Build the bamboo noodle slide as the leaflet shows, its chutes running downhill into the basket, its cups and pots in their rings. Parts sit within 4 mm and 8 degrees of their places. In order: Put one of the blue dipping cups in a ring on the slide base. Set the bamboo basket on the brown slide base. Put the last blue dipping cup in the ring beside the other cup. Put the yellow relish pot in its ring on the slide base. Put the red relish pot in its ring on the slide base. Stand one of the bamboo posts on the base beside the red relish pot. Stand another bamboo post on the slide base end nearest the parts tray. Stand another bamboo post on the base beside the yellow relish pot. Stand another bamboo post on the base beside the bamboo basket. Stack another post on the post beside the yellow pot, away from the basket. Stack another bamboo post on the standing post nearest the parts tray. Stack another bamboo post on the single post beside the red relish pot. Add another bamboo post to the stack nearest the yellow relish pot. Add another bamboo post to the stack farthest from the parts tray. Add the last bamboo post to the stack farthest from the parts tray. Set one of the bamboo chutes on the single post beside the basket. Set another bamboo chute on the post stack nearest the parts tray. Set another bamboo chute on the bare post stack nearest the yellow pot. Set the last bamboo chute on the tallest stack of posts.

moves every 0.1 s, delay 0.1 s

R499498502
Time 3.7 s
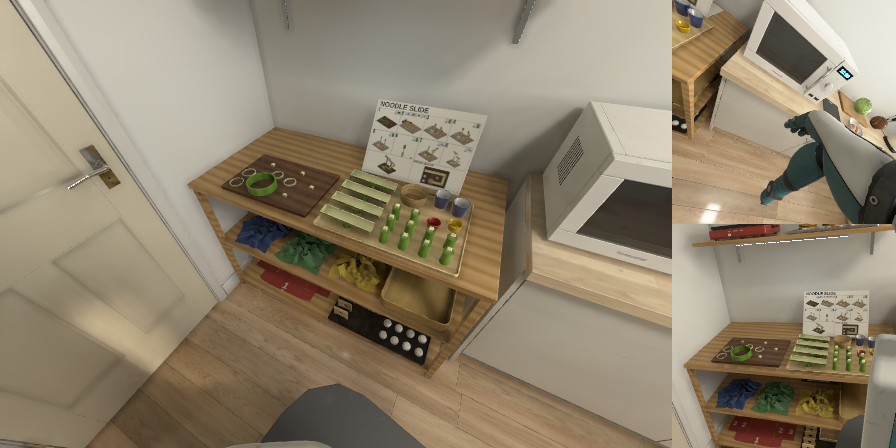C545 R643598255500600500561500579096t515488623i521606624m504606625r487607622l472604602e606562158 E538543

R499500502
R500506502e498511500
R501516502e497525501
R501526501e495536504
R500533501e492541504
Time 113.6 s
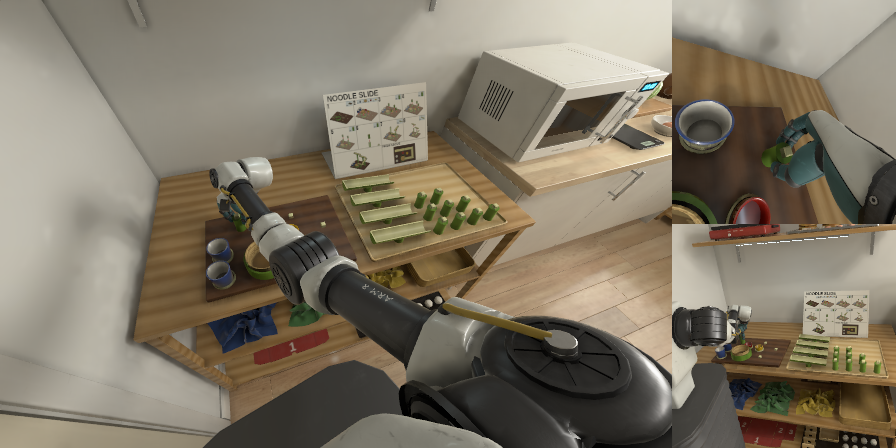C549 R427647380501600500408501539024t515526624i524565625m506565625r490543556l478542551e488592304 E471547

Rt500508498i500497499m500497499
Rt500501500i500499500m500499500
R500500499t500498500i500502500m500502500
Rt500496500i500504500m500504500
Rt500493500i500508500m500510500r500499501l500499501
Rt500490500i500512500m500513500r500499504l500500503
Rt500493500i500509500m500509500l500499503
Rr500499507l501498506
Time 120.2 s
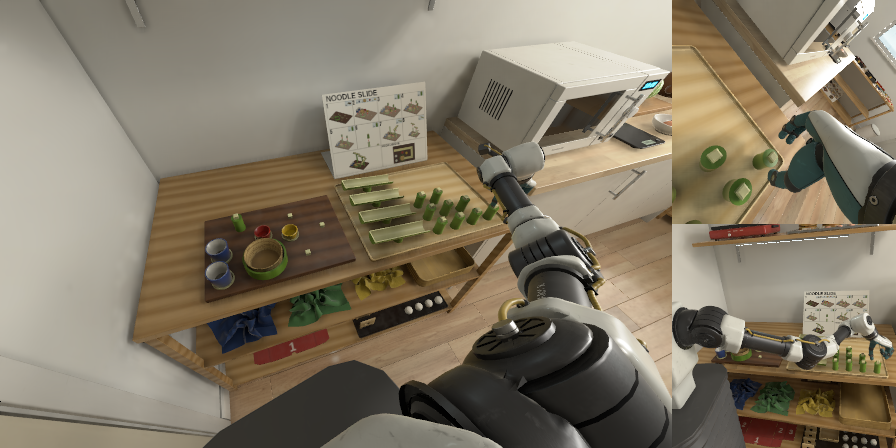C549 R631639398500600499578500563050t515514625i524579625m506579625r490540566l479539560e589590303 E471547

R498520497t500505500
R499521498t500505500i500496500m500495500
R498518498t500505500i500496500m500495500
R499513498t500504500i500496500m500495500
Rt500505500i500496500m500495500
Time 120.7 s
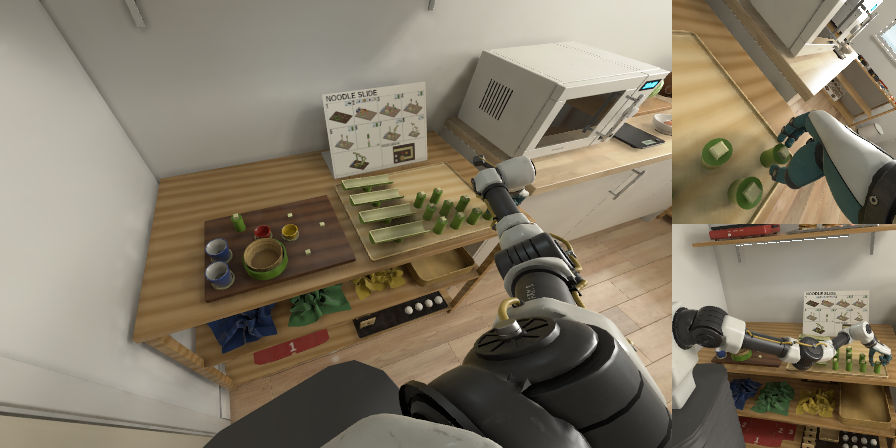C549 R631649398500600500578500563036t515521625i524573625m506572625r490540566l479539560e584593305 E471547

R499500498t500505500i500496500m500495500
Rt500505500i500496500m500495500
Rt499500500i500496501m501500500
Ri500496500
Rt500505499i499500500m500498499
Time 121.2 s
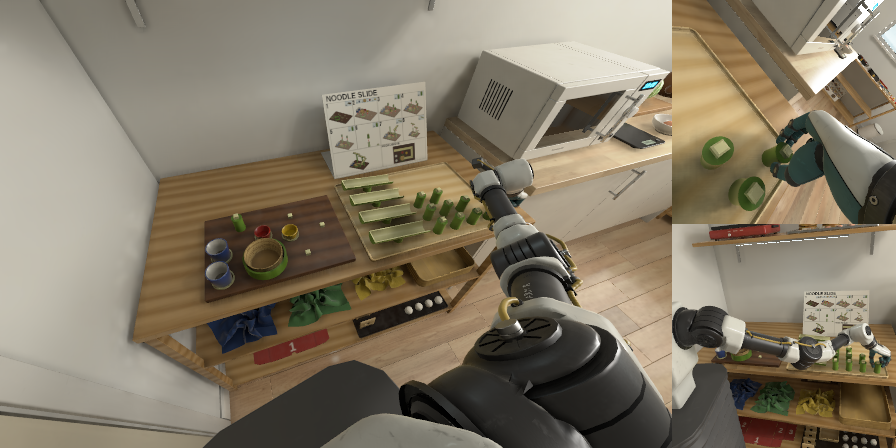C549 R631651398500600500578500563027t515524625i524567626m506567626r490540566l479539560e583594306 E471547

Rt501511498i499499499m500495499r500500499l500501499
R499497497r500500497l500500497
R498491497i500497499
R497484498t501509498i500496499m499494498r500500497l501500497
R493474499501498500500r500500497
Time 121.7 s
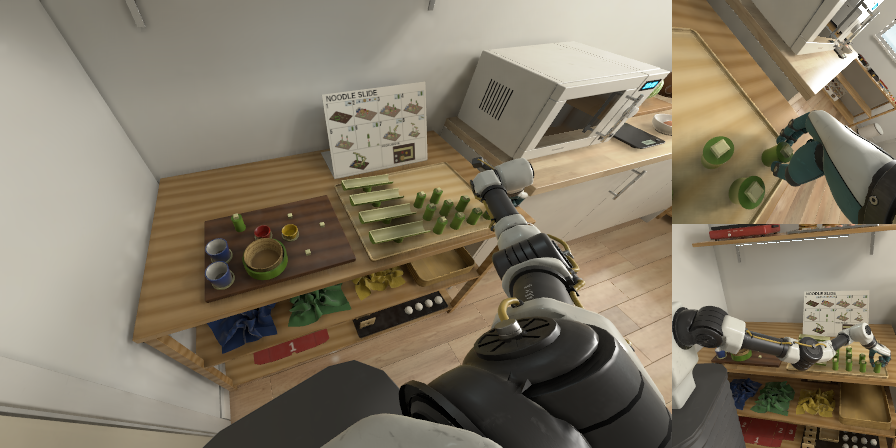C549 R631649398500600500578500563025t515527625i524567625m507567626r490540563l479539557e584594305 E471547

R486468500501496500500l501501498
R474463502500491500500t501509498m500494498r500500497l500501498
R461462504500487500500t501510498i499496499l500500498
R450472504500483500500t501511497i499495499r500501497l500500498
R443484504500481501500t501512497m500494498l500501498
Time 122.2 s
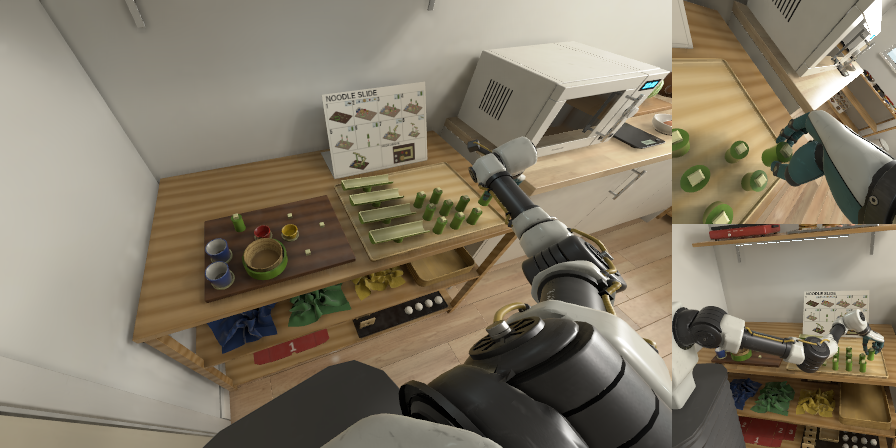C549 R619634400500600501568499573025t516527625i524567625m506566626r490540559l479540553e593589300 E471547

R440493504499480501500t500512497i499494499
R439496503499480501500r499501498l500501499
R439498502500480500500
R440498500500480500500
R440498498500480500500
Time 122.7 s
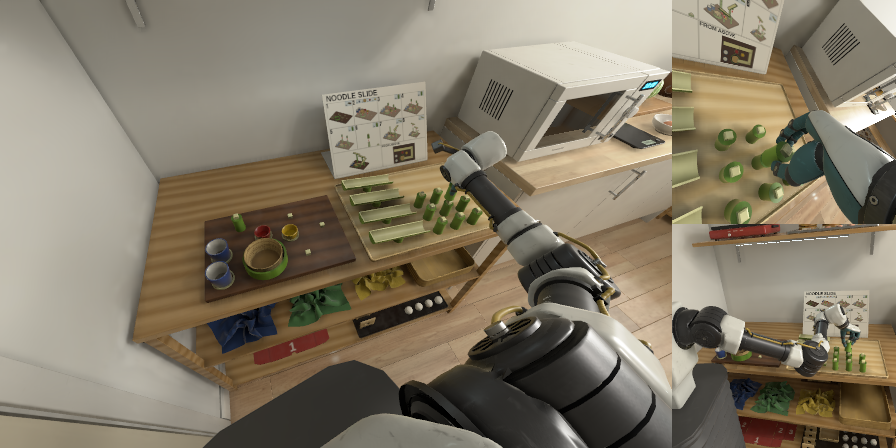C549 R590632401500600500540500592024t515527624i524567626m506566626r490542556l478541551e592592298 E471547

R439498497500480501500
R440500496500480501500
R440499495500480501500
R440500493500481500500
R440499491500481500500
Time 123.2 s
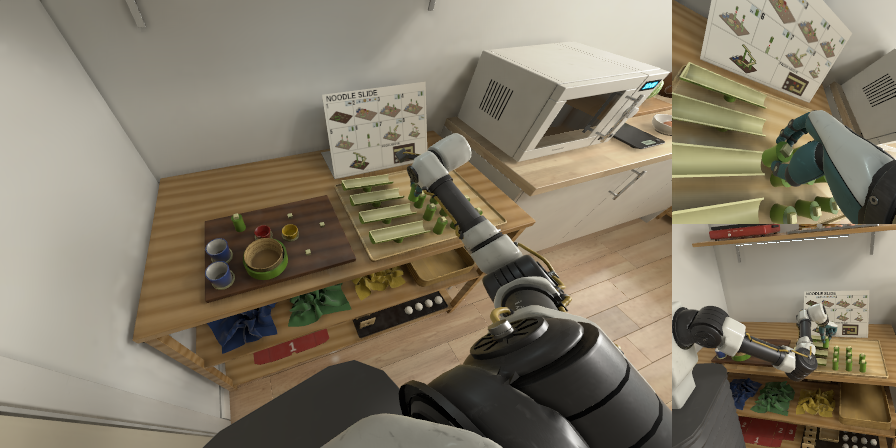C549 R561632400499600500507500600024t515527624i524567626m506566626r490542556l478541551e582602299 E471547

R440500490500481500500
R441499489500481500500
R441499488500481500500
R441499486500481501500
R442500485500482501500
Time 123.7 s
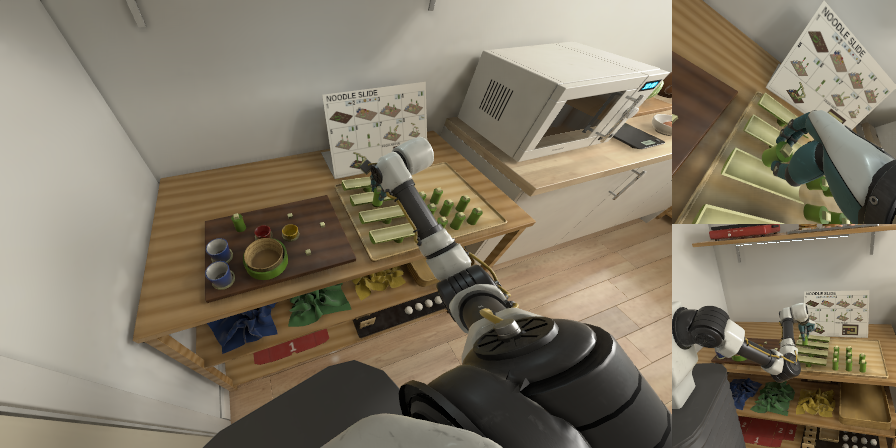C549 R531633395500600500475500597024t515527624i524567626m506566626r490542556l478541551e564613301 E471547

R442500484500482501500
R442499483500482500500
R443499482500482500500
R449499483500484500500
R457499485500486500500
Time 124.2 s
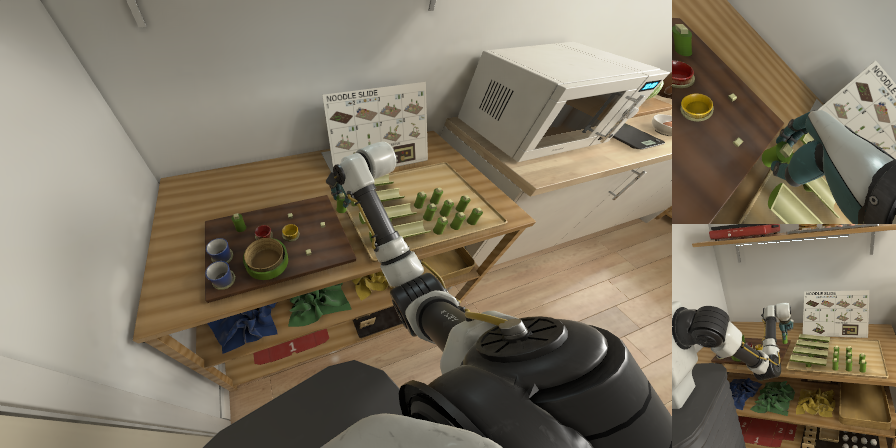C549 R506633388499600500449500586024t515527624i524567626m506566626r490542556l478541551e542619300 E471547

R467498488500490501500
R477499491500493501500
R488499494500496500500
hold
hold
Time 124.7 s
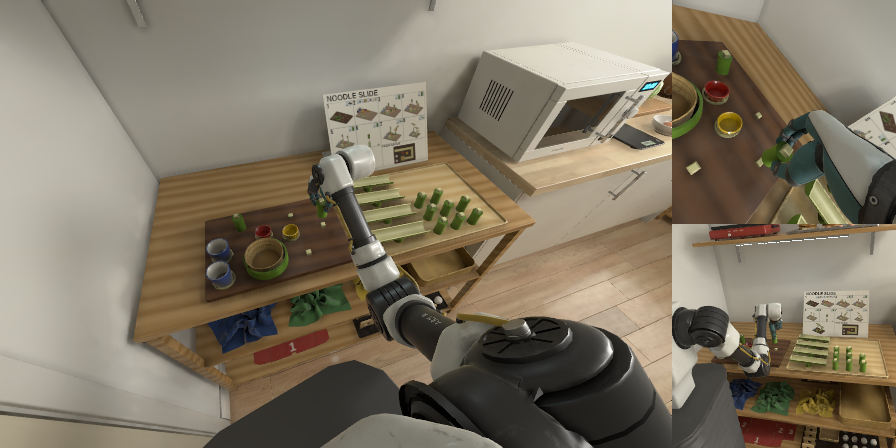C549 R491634383499600500435500576024t515527624i524567626m506566626r490542556l478541551e530620298 E471547

hold
hold
hold
R500498500t499511497i499494498m500493497r500501499l500501499
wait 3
R500505499500502500500
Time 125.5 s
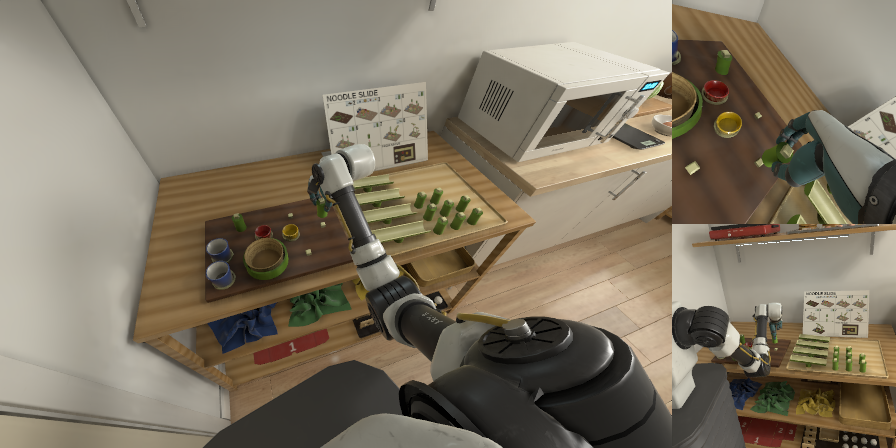C549 R491634383499600499435500576024t514526624i524566625m506566625r490543555l478542551e530620299 E471547

R501512499500504500500
R501518498500506501500t502512497m500494498
R500517498501505501500
R500517498
R499513499500501500500
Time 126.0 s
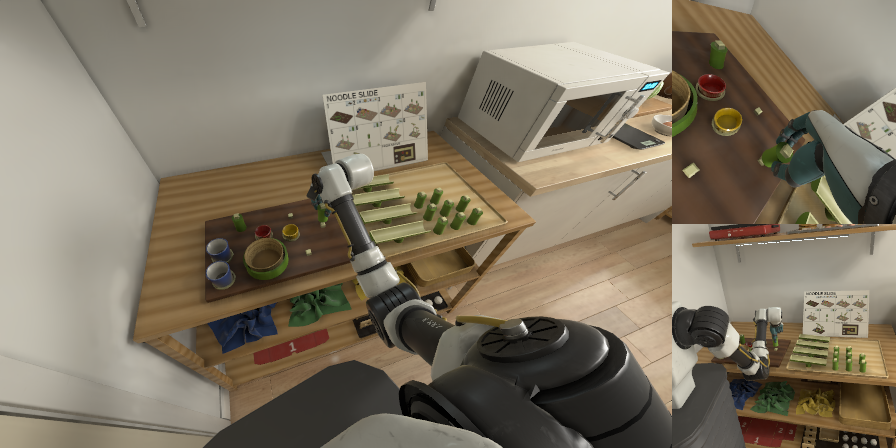C549 R491640383498600500440499580024t515527624i524566625m506566625r490543555l478542550e530622295 E471547

R499510499500501500500
R499507499
R500506498
R500505499
R500504499
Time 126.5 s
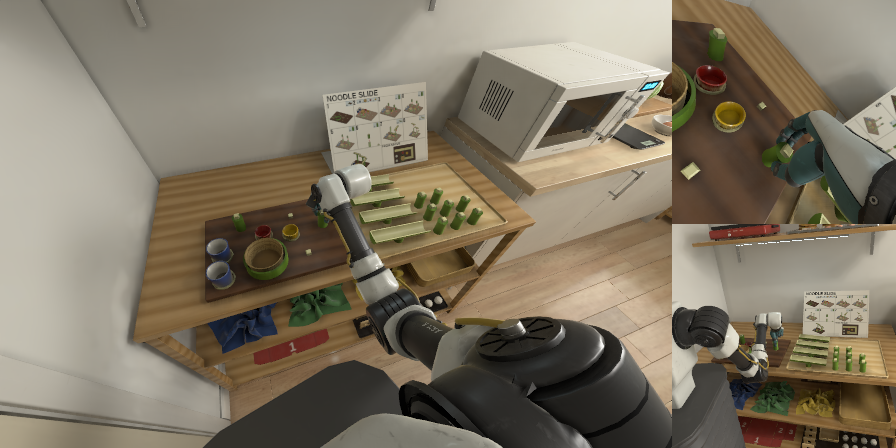C549 R491646383498600500441499581024t515527624i524566625m506566625r490543555l478542550e530623293 E471547

R500503499
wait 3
Rt500506499i499497499m500497499
Rt500501500i500500501m500500501
Rt500498500i500502500m500502500
Rt500496500i500504500m500504500
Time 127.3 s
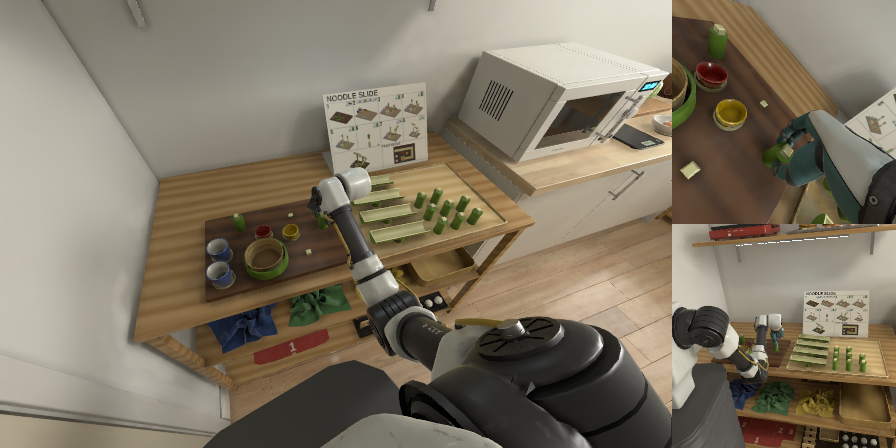C549 R491647384498600500441499581025t515526625i524567625m506566625r490543555l478542550e531623293 E471547

Rt500490500i500511500m500512500r500499502l500499501
Rt500489500i500512500m500513500r500498506l501497503
Rt500493500i500507500m500508500r500499505l500498504
Rr500499503l501499506
Rr500499505
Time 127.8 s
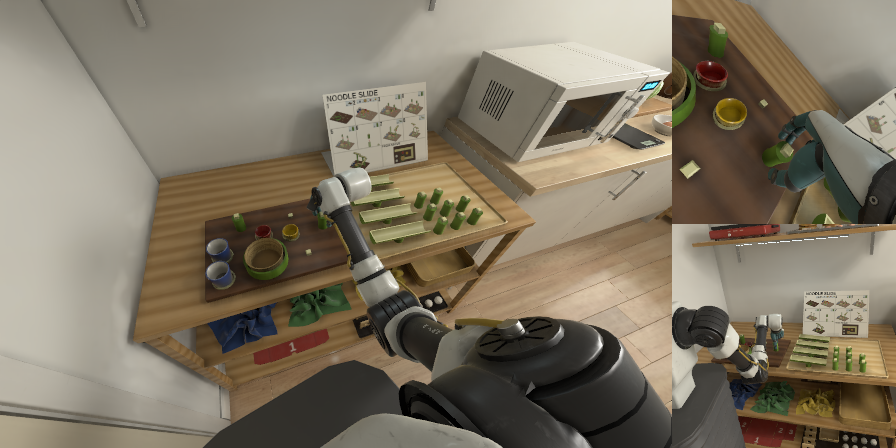C549 R491648383498600500441499581048t515515625i524578625m506578625r490541559l478540553e531623293 E471547

R499498499l501500504
Rr500500504
hold
R500494499
R500487499
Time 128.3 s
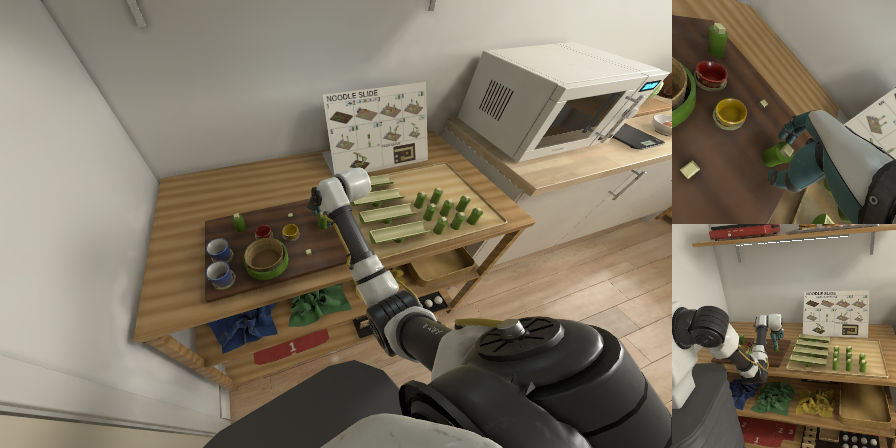C549 R491648383498600500441499581050t515514625i524579625m506579625r490540566l479540559e530623293 E471547

R504479500l500499501
R510473503
R525476507500501500500
R541486513500502500500
R553496516500502499500
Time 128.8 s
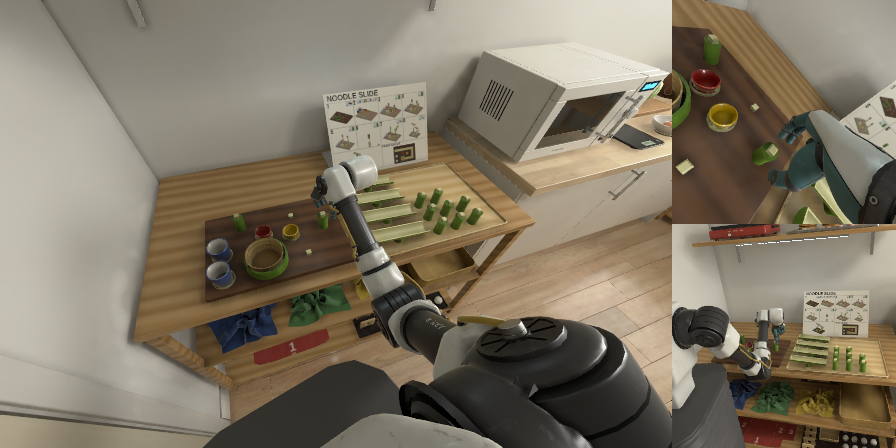C549 R496639385498600500441499581050t515514625i524579625m506579625r490540566l479539560e535621297 E471547

R557499518500503499500
R557499518
R557499518500503500500
R557499518
R556498518500503500500
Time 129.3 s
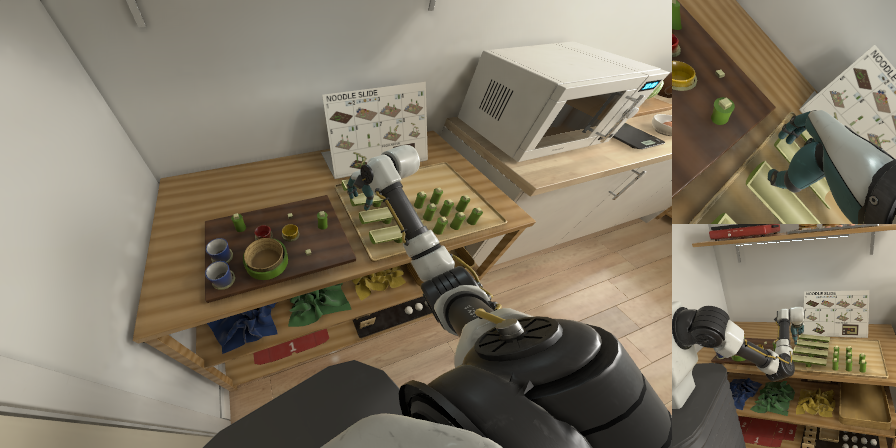C549 R523639394499600500445500583050t515514625i524579625m506579625r490540566l479539560e559614302 E471547

R556498518501503499500
R557498518501503499500
R557499518
R557498518500502500500
R553499516500503500500
